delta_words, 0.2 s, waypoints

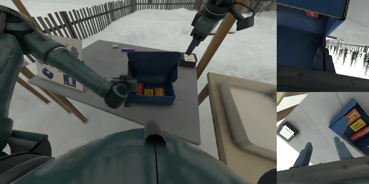R 227 166 392, 3 94 33, -66 27 -70, 55. L -50 321 380, 11 38 92, -99 2 11, 2. Base. Head 7 49. Camera 453, 0 75 66, 100 0 0

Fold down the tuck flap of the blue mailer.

R left 32 up 8 away 22 tipnear 7 ccw 12 tipright 3 L right 0 tipright 1 close 2 B500500500 E500500
